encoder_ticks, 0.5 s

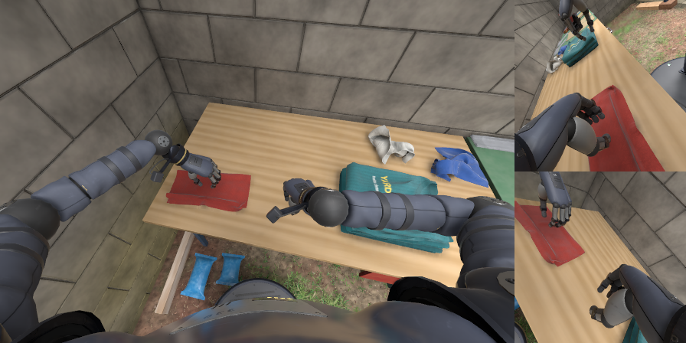R joints 41 49 -77 140 15 -87 75, 372 -126 952, 0 0 -100, 99 14 0, 16, tips 15 25 124, 15 69 125, 7 43 74, -10 40 66, -22 39 59. L joints 53 39 -70 79 97 -65 -70, 512 147 879, 0 3 -100, 14 99 3, 30, tips 15 -26 124, 21 -70 125, 4 -71 125, -13 -73 122, -27 -75 110. Torso joints 796. Base. Head -5 55. Camera 122 -6 1496, 57 -5 -82, -9 -100 0
2515,2609,1172,3637,2215,1060,2904,16,15,25,124,15,69,125,7,43,74,-10,40,66,-22,39,59,2650,2486,1250,2948,3149,1310,1246,30,15,-26,124,21,-70,125,4,-71,125,-13,-73,122,-27,-75,110,796,0,0,2048,1991,2674

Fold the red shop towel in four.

2515,2609,1173,3638,2216,1059,2904,16,15,25,124,15,68,125,7,43,74,-10,40,65,-22,39,60,2673,2395,1227,2922,3106,1315,1307,36,15,-22,124,21,-72,126,4,-73,125,-13,-73,122,-27,-75,109,795,0,0,2048,1992,2674
